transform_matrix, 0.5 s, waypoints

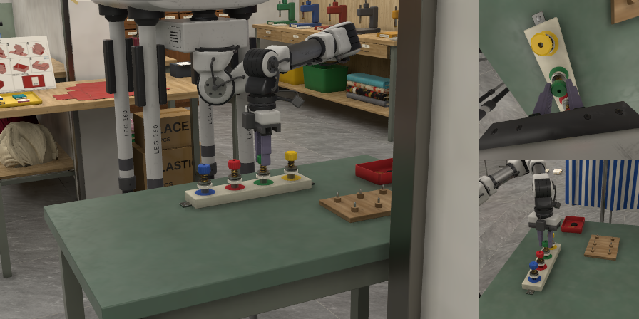R 604 -74 83, 1 0 -100, 99 -17 1, 26. Base. Camera 1895 -846 500, -84 46 -27, 49 87 -3
matrix: 0.170 0.985 0.006 0.604 0.986 -0.170 -0.002 -0.074 -0.001 0.006 -1.000 0.083; gripper: 0.026
base: 0.000 0.000 0.000

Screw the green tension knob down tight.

matrix: 0.958 0.287 0.005 0.604 0.287 -0.958 -0.005 -0.074 0.004 0.006 -1.000 0.084; gripper: 0.016
